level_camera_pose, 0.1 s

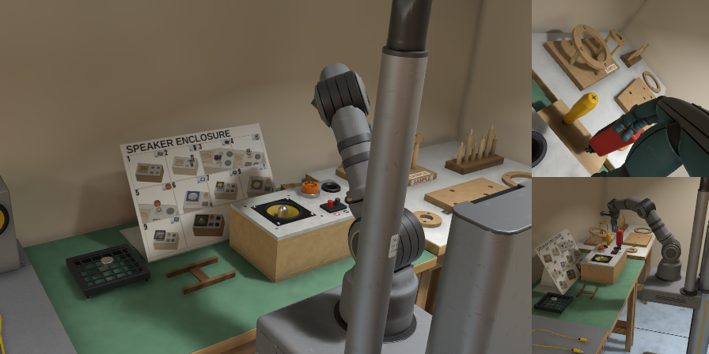R 259 471 1351, 0 100 0, 77 0 64, 48, tips 13 8 105, 20 69 106, 5 69 106. Base. Camera 729, 2 38 92, 100 -5 0
R565618588500600500577500564048t500500500i500500500m500500500 B500500500

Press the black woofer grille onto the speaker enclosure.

R548622581500600500565500576045t500503500i500498499m500498499
